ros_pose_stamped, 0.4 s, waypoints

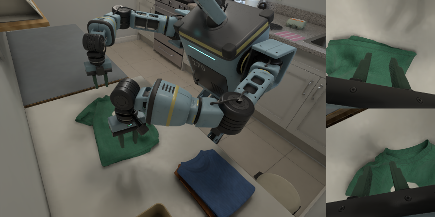R 569 -232 86, -1 1 -100, -99 15 1, 36. L 624 149 84, 1 0 -100, 99 -13 1, 36. Base. Camera 813 565 626, -47 -60 -65, -81 58 6
right_pose: {position: {x: 0.5692, y: -0.2320, z: 0.0858}, orientation: {x: -0.652, y: 0.758, z: 0.005, w: 0.001}}
right_gripper: {position: 0.0358}
left_pose: {position: {x: 0.6243, y: 0.1489, z: 0.0836}, orientation: {x: 0.753, y: 0.658, z: 0.003, w: 0.004}}
left_gripper: {position: 0.0364}
base: {forward: 0.0000, left: 0.0000, turn_left: 0.000}

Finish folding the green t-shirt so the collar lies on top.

right_pose: {position: {x: 0.5814, y: -0.2153, z: 0.0496}, orientation: {x: -0.634, y: 0.773, z: 0.005, w: 0.003}}
left_pose: {position: {x: 0.6463, y: 0.1460, z: 0.0475}, orientation: {x: 0.757, y: 0.654, z: 0.002, w: -0.001}}
